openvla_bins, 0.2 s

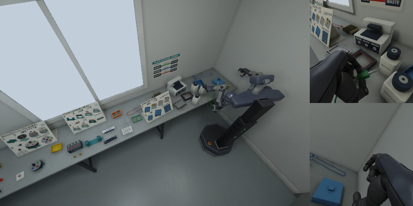R 1172 -410 1852, -35 22 91, -30 -95 12, 36, tips 15 12 112, 15 82 113, 6 43 74, -10 40 66, -21 39 59. L 715 -193 1837, -4 9 100, 100 -2 4, 3, tips 18 -34 106, 19 -58 107, 6 -45 63, -10 -43 56, -22 -42 51. Base. Camera 1580, -1 -60 -80

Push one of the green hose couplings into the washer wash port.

128 128 128 128 128 128 96 128 128 128 128 128 128 128 128 128 128 128 128 128 128 128 91 126 123 128 123 113 0 128 130 130 128 126 130 128 128 128 128 128 128 128 128 128 128 128 128
